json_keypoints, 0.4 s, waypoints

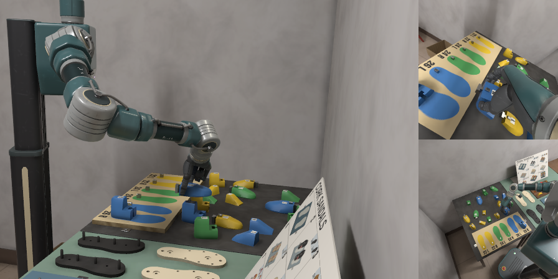R 398 -218 100, -27 7 -96, 28 96 -1, 48, tips 15 14 124, 24 75 125, 7 80 125, -10 42 56, -21 41 51. Base. Camera 260 -1413 511, 17 96 -21, 99 -16 4
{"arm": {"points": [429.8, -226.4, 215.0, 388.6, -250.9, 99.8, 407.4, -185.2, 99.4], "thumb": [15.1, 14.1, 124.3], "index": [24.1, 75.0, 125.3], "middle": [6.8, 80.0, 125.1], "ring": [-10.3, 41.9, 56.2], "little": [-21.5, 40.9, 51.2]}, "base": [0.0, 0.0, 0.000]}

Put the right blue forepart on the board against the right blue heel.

{"arm": {"points": [300.0, -252.0, 206.6, 260.7, -266.0, 91.0, 280.1, -216.1, 90.8], "thumb": [17.6, 44.0, 117.3], "index": [22.7, 60.1, 122.2], "middle": [6.2, 64.8, 121.1], "ring": [-10.5, 42.1, 55.9], "little": [-21.0, 40.9, 51.2]}, "base": [-0.1, 0.0, 0.000]}
